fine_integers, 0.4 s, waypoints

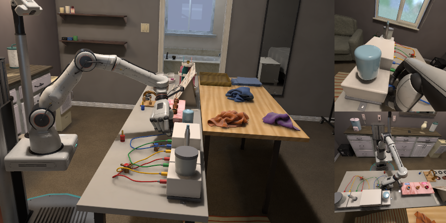R 715 -35 47, 34 -13 -93, -36 -93 0, 0, tips 21 51 154, 26 79 158, 9 64 89, -15 62 79, -32 59 72. Base. Camera 547 -1403 672, 9 94 -34, 100 -8 4
71457,-3463,4722,29748,-5575,5552,0,2099,5088,15449,2556,7930,15830,946,6448,8914,-1463,6167,7914,-3151,5928,7219,0,0,0

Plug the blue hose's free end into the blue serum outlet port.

71037,-3456,4587,29756,-5503,5520,5,2652,6699,14698,3013,6102,14626,946,6446,8923,-1421,6209,7877,-3046,5880,7230,19,0,1
